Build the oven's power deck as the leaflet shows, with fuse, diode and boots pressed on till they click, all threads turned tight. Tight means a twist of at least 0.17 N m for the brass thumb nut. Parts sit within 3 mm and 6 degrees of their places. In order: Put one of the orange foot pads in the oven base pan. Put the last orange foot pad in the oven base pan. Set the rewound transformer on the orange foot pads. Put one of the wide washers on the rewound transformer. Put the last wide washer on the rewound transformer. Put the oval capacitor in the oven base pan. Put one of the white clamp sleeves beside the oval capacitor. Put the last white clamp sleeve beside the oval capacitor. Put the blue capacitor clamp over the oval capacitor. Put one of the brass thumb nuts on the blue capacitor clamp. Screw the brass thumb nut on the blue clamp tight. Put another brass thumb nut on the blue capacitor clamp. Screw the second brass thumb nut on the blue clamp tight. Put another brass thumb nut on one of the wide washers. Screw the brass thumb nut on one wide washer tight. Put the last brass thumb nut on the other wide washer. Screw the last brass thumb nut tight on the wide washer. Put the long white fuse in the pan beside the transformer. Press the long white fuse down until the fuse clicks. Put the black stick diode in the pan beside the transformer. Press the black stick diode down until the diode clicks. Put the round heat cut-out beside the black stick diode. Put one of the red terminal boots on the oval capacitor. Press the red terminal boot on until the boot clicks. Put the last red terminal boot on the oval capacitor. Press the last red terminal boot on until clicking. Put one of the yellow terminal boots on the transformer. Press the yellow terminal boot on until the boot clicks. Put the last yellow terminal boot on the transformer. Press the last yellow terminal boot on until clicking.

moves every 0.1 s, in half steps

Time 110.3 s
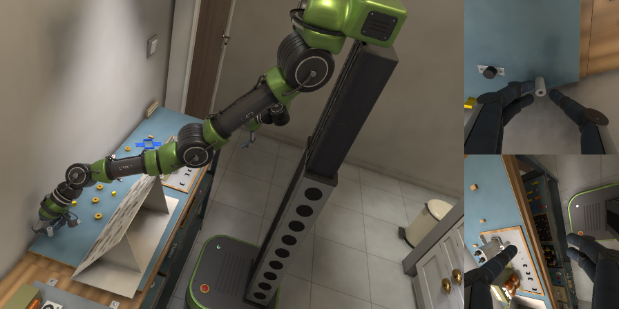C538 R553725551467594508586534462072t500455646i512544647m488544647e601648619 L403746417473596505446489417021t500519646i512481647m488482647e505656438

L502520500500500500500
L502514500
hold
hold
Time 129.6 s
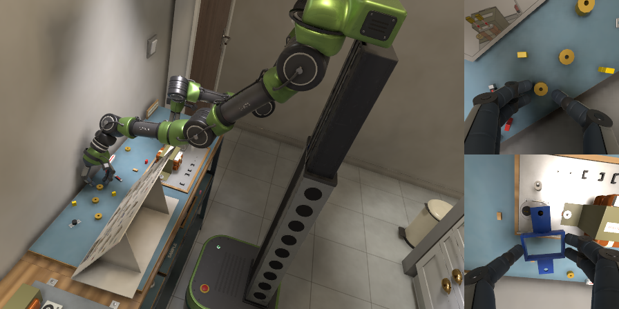C538 R484723554499600500492500400057t500466645i512540646m488540646e569674550 L424746474508599489419500441028t500523645i512478647m488478647e510658464

R578514509500536498500
R546524506
R522522502
R508514500500504498500
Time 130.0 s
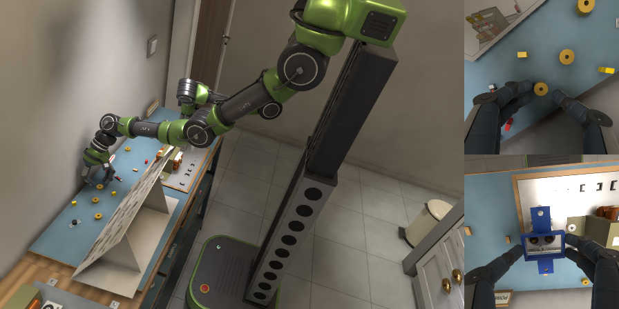C538 R494726555499600500477500403057t500466645i512540646m488540646e575675551 L424746474508599489419500441028t500523645i512478647m488478647e510658464

hold
hold
hold
R506508502504500504500
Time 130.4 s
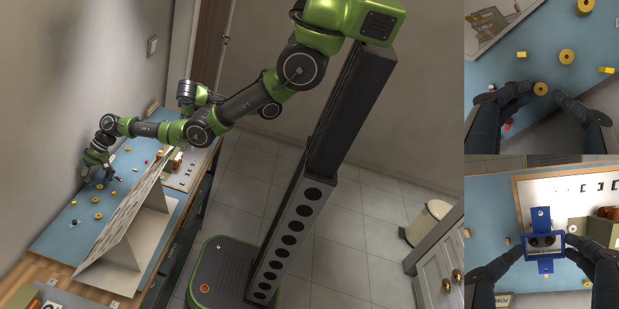C538 R494727555500600500476500403057t500466645i512540646m488540646e575675551 L424746474508599489419500441028t500523645i512478647m488478647e510658464

R508516502508500510500
R508522500510500512500
R508522498512500512500
R506520496
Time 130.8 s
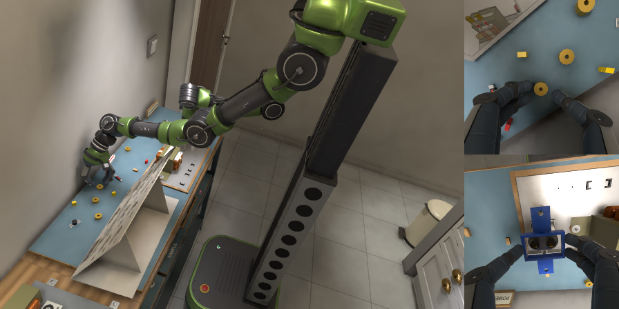C538 R494730555495600504476503403057t500466645i512540646m488540646e578675551 L424746474508599489419500441028t500523645i512478647m488478647e510658464

R504516498506500506500
R500510502
R498506506500500502500
R496506508494500496500
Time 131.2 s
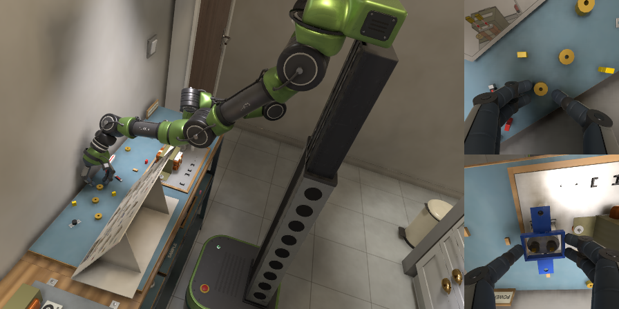C538 R494732556493599507476505403057t500466645i512540646m488540646e579676551 L424746474508599489419500441028t500523645i512478647m488478647e510658464

R498506506490500492500
R498506504486500488500
R502508500488500488500
R502504500490500492500
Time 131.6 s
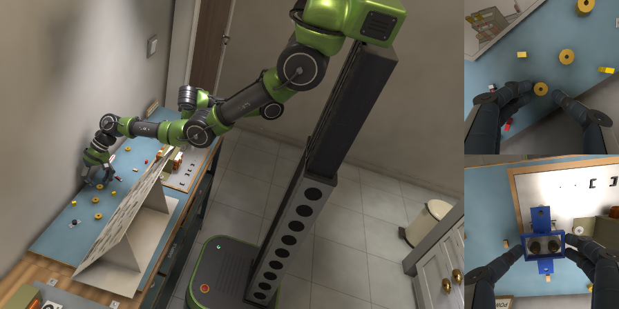C538 R494733556498600501476501403057t500466645i512540646m488540646e577675551 L424746474508599489419500441028t500523645i512478647m488478647e510658464

hold
R502500500
hold
hold
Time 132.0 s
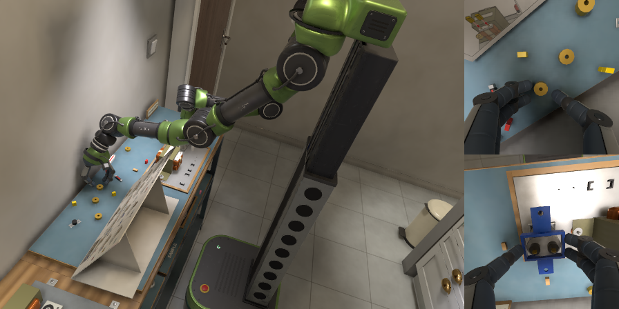C538 R494733556499600499476499403057t500466645i512540646m488540646e576675551 L424746474508599489419500441028t500523645i512478647m488478647e510658464

hold
hold
hold
R504500498
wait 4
R502508500
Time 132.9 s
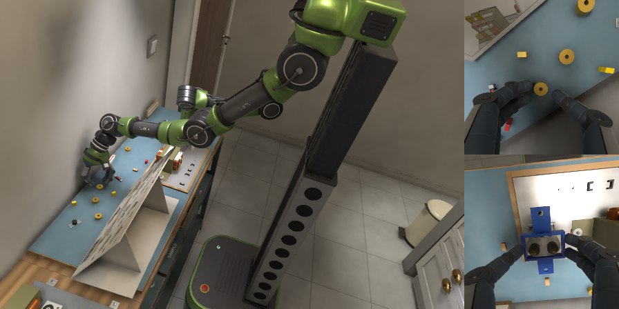C538 R494734556499600499476499403057t500466645i512540646m488540646e576675551 L424746474508599489419500441028t500523645i512478647m488478647e510658464

R502516500502502498500
R502522500
R502524500
R502520500
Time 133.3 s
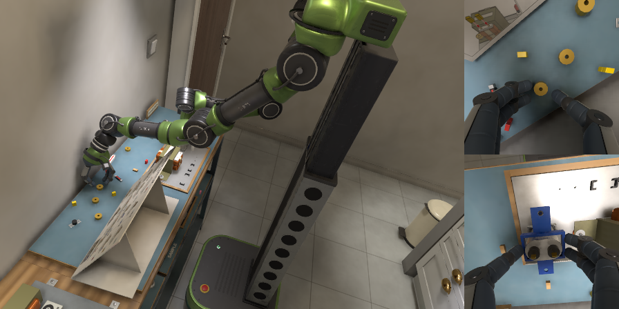C538 R494737556500600499475500403057t500466645i512540646m488540646e575675551 L424746474508599489419500441028t500523645i512478647m488478647e510658464

R502516500
R502512500
R502510500
R502508500
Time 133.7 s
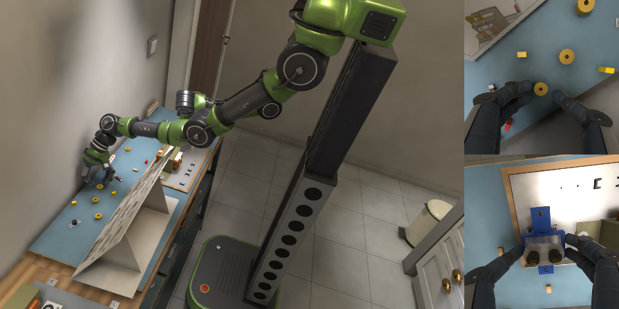C538 R494739556500600500475500403057t500466645i512540646m488540646e575675551 L424746474508599489419500441028t500523645i512478647m488478647e510658464

R502508500
hold
hold
hold
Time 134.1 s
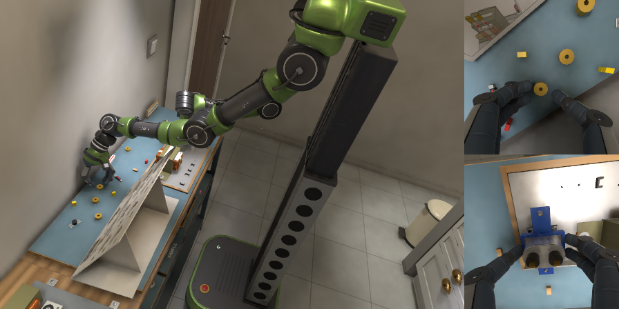C538 R494740556500600500475500403057t500466645i512540646m488540646e575675551 L424746474508599489419500441028t500523645i512478647m488478647e510658464

hold
hold
R502504500498500500500 L504498498502490502500
R502508500 L504498498504478506500
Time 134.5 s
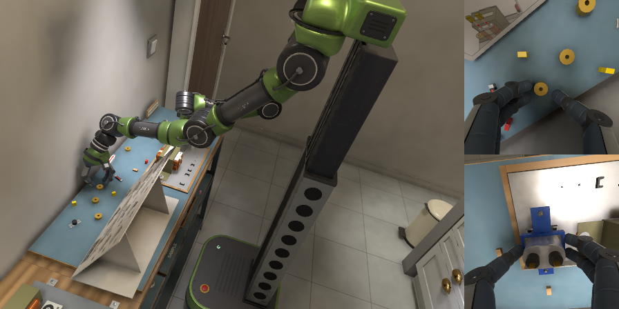C538 R494740556500600499475499403057t500466645i512540646m488540646e575675551 L424746474508599490420500440028t500523645i512478647m488478647e510658464

R502510500 L504498498506460510500
R502510500t500506500i500494500m500494500 L504496498508444514500
Rt500502500i500498500m500498500 L504496498510436514500
Rt500499500i500501500m500501500 L504498498512436512500
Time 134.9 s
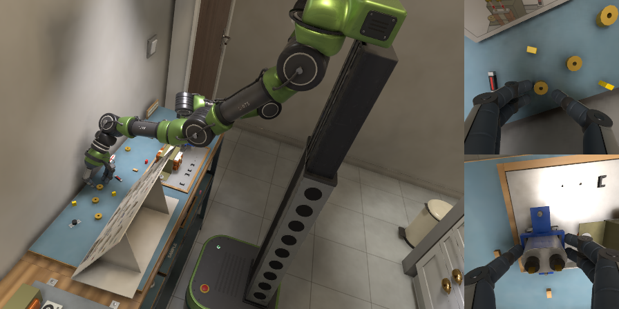C538 R494742556500600499475499403058t500465645i512540646m488540646e575675551 L424746474503600496440498420028t500523645i512478647m488478647e509657464

Rt500498500i500502500m500502500 L504498496510446510500
R502496500t500497500i500504500m500504500 L504498498508460506500
R504482500t500496500i500505500m500505500 L504496498504476504500
R504464500t500495500i500503500m500503500
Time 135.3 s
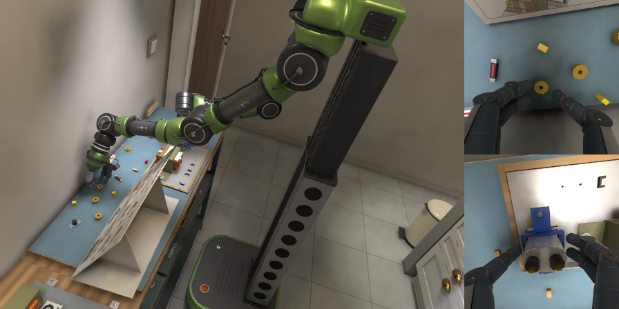C538 R494741556501600499475499403066t500461645i512544646m488544646e575675551 L424746474500600500458500409028t500523645i512478647m488478647e507656464

R510434502502496502500t500494500i500499500m500499500
R522414506502492506500t500505500i500495500m500495500
R560410520506480514500t500512500i500487500m500487500
R602422539508470524500i500488500m500488500 L502498500
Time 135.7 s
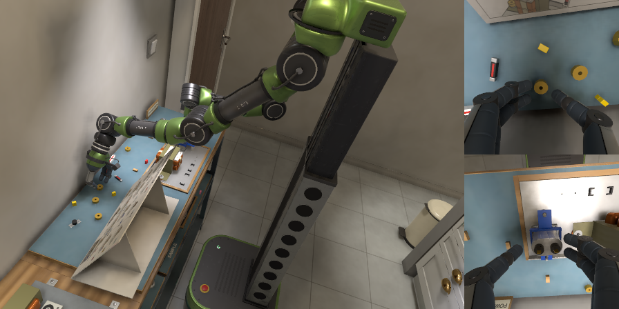C538 R498729557496600500480499402054t500466645i512537646m488537646e580676552 L424746474500600500459500409028t500523645i512478647m488478647e507656464

R638446557512464528500t500512500i500488500m500488500
R659468567514462530500t500505500i500488500m500488500
R663486569516464530500t500505500i500490500m500490500
R659498567516464528500t500503500i500496500m500496500
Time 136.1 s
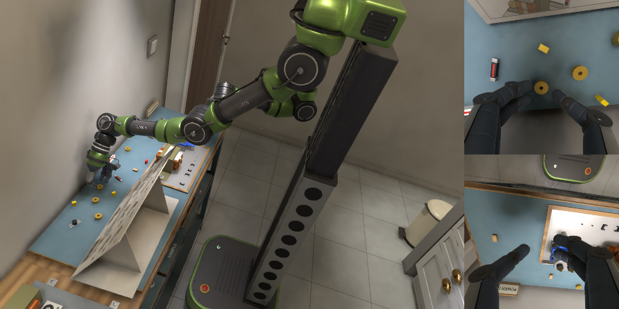C538 R521724568481598505500505400033t500474645i512524646m488524646e613673556 L424746474500600500459500409028t500523645i512478647m488478647e507656464

R640502557516468526500t500501500
R618502545514474522500t500505499i500498500m500498500
R588502529512480516500t500501500i500498500m500498500
R562502518508486510500t500503500
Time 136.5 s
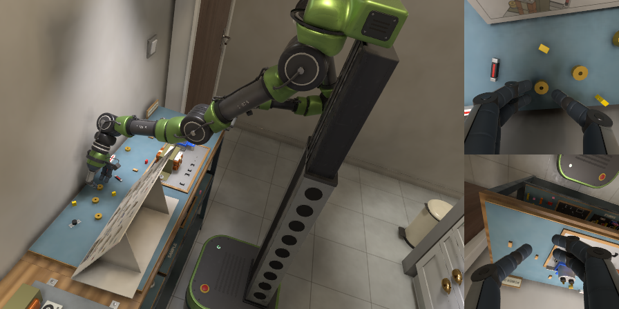C538 R538725575469595508512512402028t500477645i512523646m488523646e641661554 L424746474500600500459500409028t500523645i512478647m488478647e507655465

R536500508506492506500t500499500i500501500m500501500
Rt500499500i500500501m500500501
hold
R504500500i500499500m500499500
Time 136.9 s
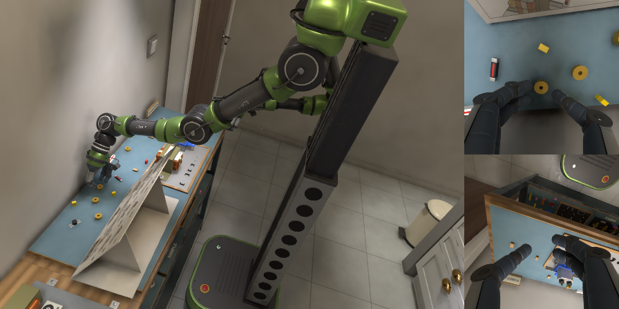C538 R541725575467594509515514402029t500477645i512523647m488523647e646657553 L424746474500600500459500409028t500523645i512478647m488478647e507655465

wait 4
L504500498
hold
hold
L502498498
hold
hold
L502508498
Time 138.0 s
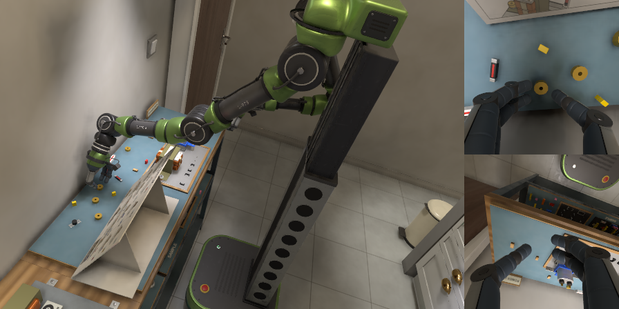C538 R541725576467594509515514402028t500476645i512522646m488522647e646657553 L424746474500600500459500409028t500523645i512478647m488478647e507656465

L502520498
L502524500
L502524500
L502518500
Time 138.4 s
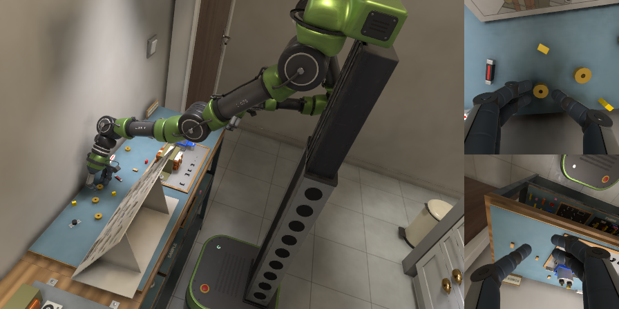C538 R541725576467594509515514402028t500476645i512522646m488522647e646657553 L424749473500600500459500409028t500523645i512478647m488478647e504653465

L502514500
hold
L502504498
hold
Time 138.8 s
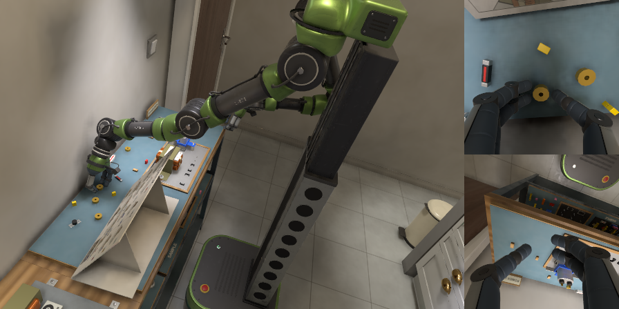C538 R541725576467594509515514402028t500476645i512522646m488522647e646657553 L424751474500600500459500409028t500523645i512478647m488478647e502652466

Lt500497500i500504500m500504500
Lt500496500i500505500m500505500
Li500505500
Lt500496500i500505500m500506500
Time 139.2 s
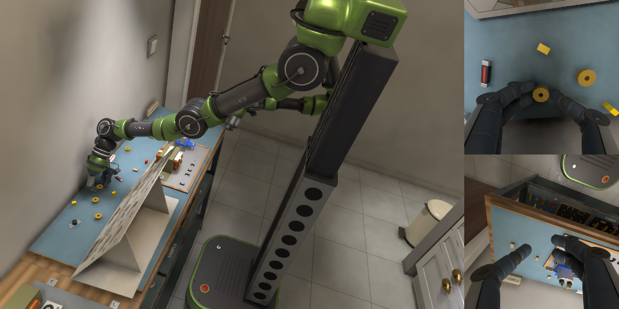C538 R541725576467594509515514402028t500476645i512522646m488522647e646657553 L424751474500600500459500409022t500520645i512482647m488481647e502651466

Lt500496500i500505500m500505500
Lt500496500i500505500m500506500
Lt500501501i500500499m500506500
Lt500497499i500503499m500504499
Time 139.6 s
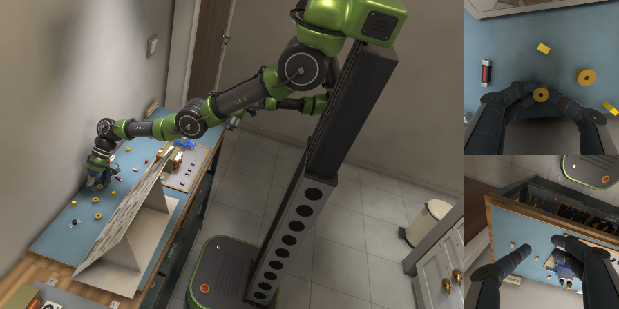C538 R541725576467594509515514402028t500476645i512522646m488522647e646657553 L424751474500600500459500409017t500518646i512484647m488484648e502651466

Lt500488495i500509496m500509496
Lt500480491i500515495m500514494
Lt500479490i500517493m500516493
Lt500481491m500517493
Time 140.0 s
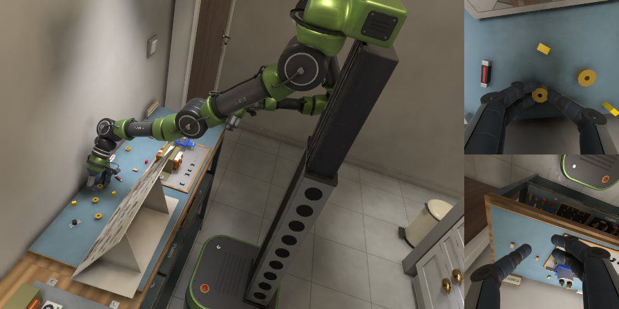C538 R541725576467594509515514402028t500476645i512522646m488522647e646657553 L424751473500600500459500409013t500515644i512486646m488485647e502651466

Lt500482492
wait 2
L502492500
L504484502
L506468510500496504500
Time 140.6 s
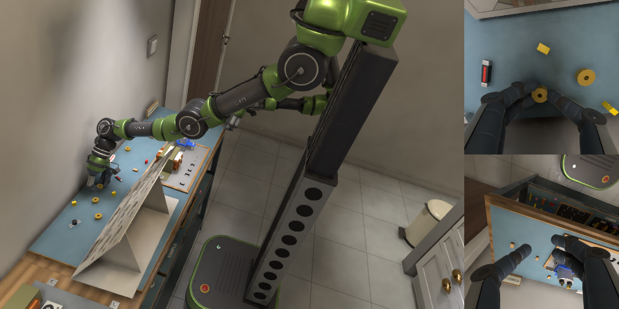C538 R541725576467594509515514402028t500476645i512522646m488522647e646657553 L424751474500600500459500409013t500515644i512486646m488485647e503652466

L514458522502486506500
L524452546504462508500
L535456568506436508500
L545464584508416508500
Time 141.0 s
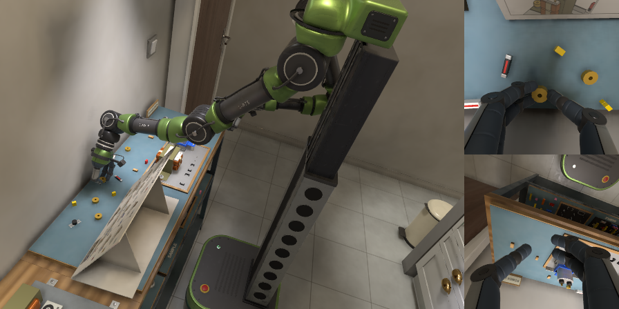C538 R541725575467594509515514402028t500476645i512522646m488522647e646657553 L427744479496600501473500404013t500515644i512486646m488485647e509656467

L549470594508406506500
L555476596510400504500
L557476598510398502500
L559478598512398500500
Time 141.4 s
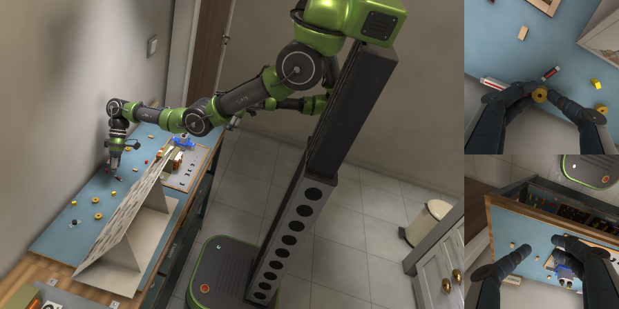C538 R541725576467594509515514402028t500476645i512522646m488522647e646657553 L434740494491600503524505403013t500515644i512486646m488485647e507653473

L563480598512400496500
L563480598514400494500
L567482601514400494500
L567482601514400492500
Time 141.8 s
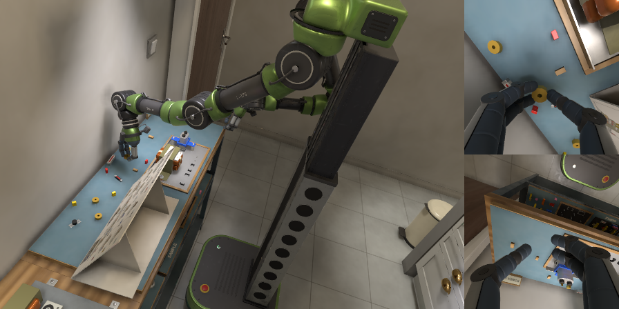C538 R541725576467594509515514402028t500476645i512522646m488522647e646657553 L443738509490599505570510429013t500515644i512486646m488485647e507651478

L569482601512400492500
L569482597512400490500
L571484597512400490500t500483493m500518492
L571486595512400490500
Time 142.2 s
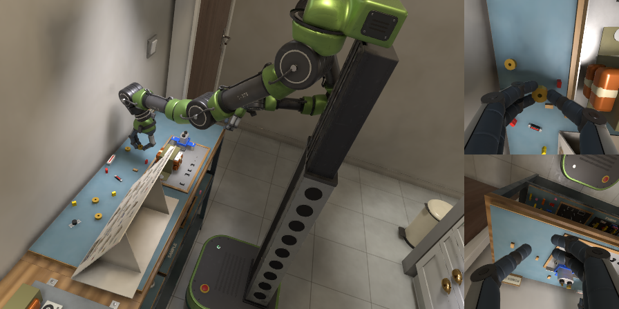C538 R541725576467594509515514402028t500476645i512522646m488522647e646657553 L453735525491599505596510474013t500515644i512486646m488485647e511653480

L573488595510398488500
L573488593510398488500
L575490591508396488500
L575492587506396488500
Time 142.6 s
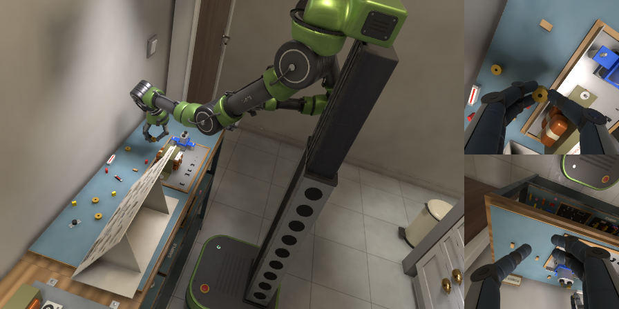C538 R541725576467594509515514402028t500476645i512522646m488522647e646657553 L464734539493600505596506527013t500516644i512486646m488485647e518658480

L575494585506396488500
L573496579504398488500
L569500571502402490500
L562506558500414490500
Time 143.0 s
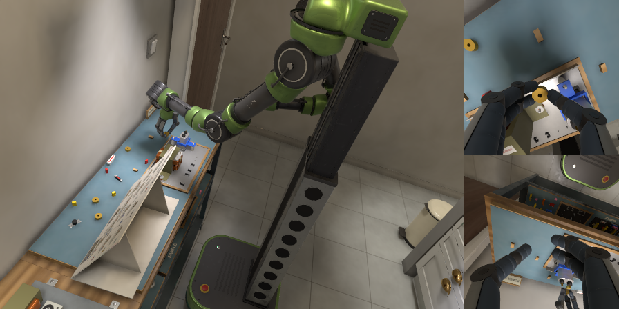C538 R541725576467594509515514402028t500476645i512522646m488522647e646657553 L475733552496600503569501573013t500516644i512486646m488485647e527663479

L552512546498428492500
L538520532498452494500
L524524518498472496500
L514518508
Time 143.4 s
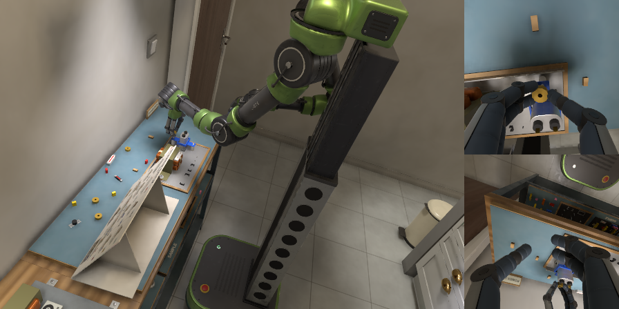C538 R541725576467594509515514402028t500476645i512522646m488522647e646657553 L482736558500600501543500590013t500516644i512486646m488485647e532665479

L506510502
hold
hold
hold
L500502498
